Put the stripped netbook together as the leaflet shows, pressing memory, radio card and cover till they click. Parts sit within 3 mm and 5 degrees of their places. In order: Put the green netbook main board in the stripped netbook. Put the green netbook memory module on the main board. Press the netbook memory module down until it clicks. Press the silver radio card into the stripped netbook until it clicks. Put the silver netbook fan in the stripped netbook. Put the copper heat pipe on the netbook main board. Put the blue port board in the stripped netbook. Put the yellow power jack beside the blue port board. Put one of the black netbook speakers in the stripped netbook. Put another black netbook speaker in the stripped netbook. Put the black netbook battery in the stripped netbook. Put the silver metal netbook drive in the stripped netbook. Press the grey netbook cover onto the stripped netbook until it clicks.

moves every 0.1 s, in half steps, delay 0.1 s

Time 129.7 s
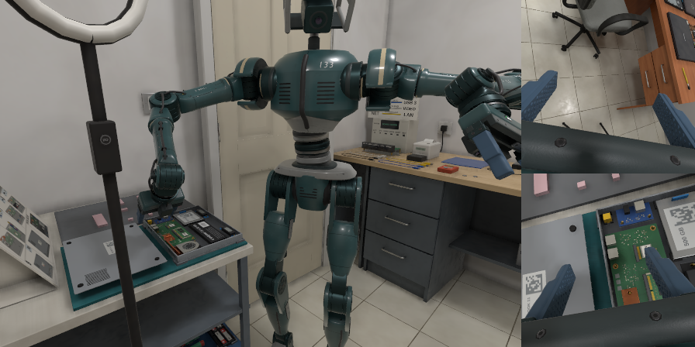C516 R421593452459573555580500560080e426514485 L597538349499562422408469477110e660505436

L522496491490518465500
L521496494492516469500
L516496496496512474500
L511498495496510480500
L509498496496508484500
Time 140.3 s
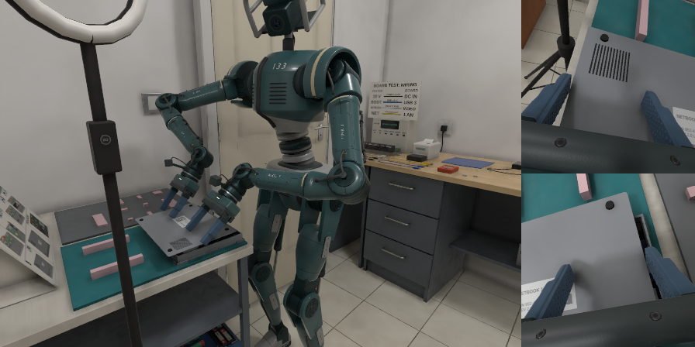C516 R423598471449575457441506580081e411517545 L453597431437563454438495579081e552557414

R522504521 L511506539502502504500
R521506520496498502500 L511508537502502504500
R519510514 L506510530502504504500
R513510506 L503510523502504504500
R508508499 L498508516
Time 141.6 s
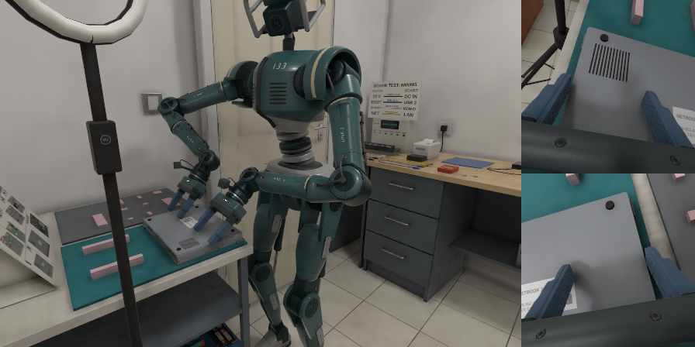C516 R427601477447573456441505580084e412520548 L456600437435561454439494579085e553560418

R503508497 L500510504503502501500
R497510503 L503512497
R496514506 L504514494
R497516508 L506516493
R495518509 L508518493
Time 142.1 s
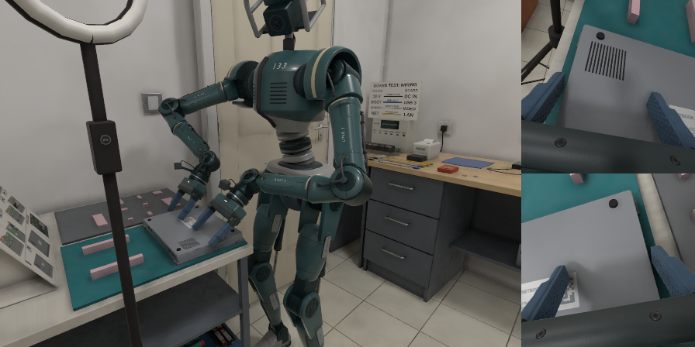C516 R427602477448572454440508580094e412521549 L456601437433560456440491579094e554559417

R495518509 L506518493
R496518510e503512507 L507518495
Re503512507
L505518496
hold
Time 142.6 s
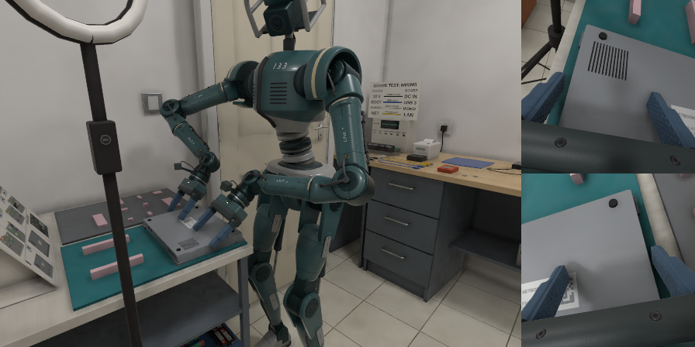C516 R427602477449572453440510579094e413523551 L456601437432559456440490579094e555559417

hold
R496512510 L505512496
R494506511 L507506495
R494496511 L504492494
R495484509 L502478495
R497470503 L503462492
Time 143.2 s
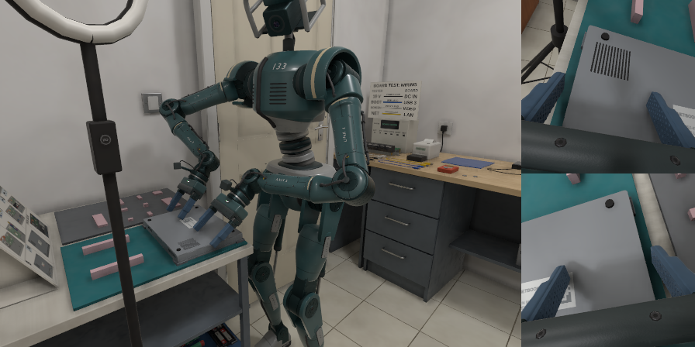C516 R426601478449573455440507580093e412521551 L457599436434561456440492579094e554559416

R498460501 L509456485
R498454501 L516450476
R498448501 L521446472
R498444501 L522444469
R500446500 L520448470
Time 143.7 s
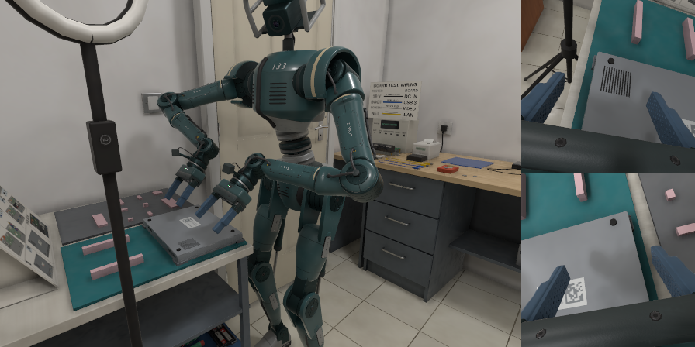C516 R426588479448573456440506580093e410514554 L462585431434561456440493579094e559553410

R498460501 L514460477
R498472501 L509474485
L504488494
R500496500
hold
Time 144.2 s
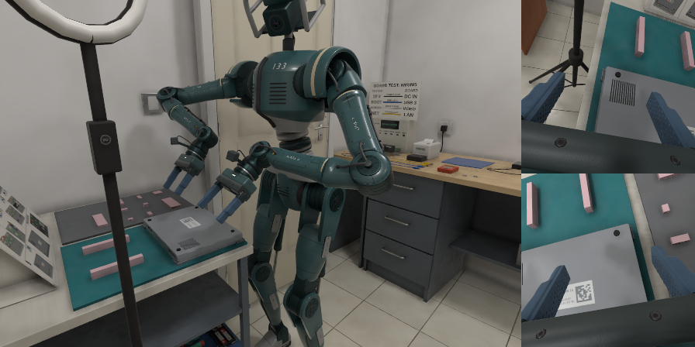C516 R426581479448573456440506580093e409510555 L464579427434561456440493579094e561549406

hold
R500502500
hold
L500502500
R500502500
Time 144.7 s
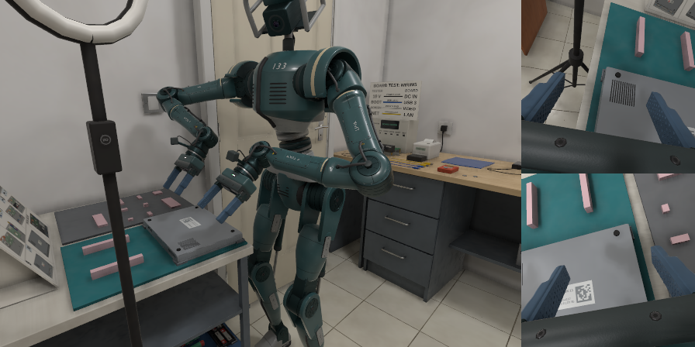C516 R426581479448573456440506580093e409510555 L464579427434561455440493579094e561549406

hold
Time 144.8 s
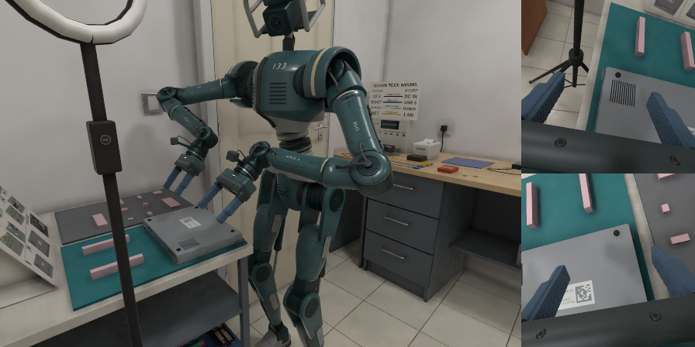C516 R426581479448573456440506580093e409510555 L464579427434561455440493579094e561549406

hold
hold
hold
hold
hold
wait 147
done
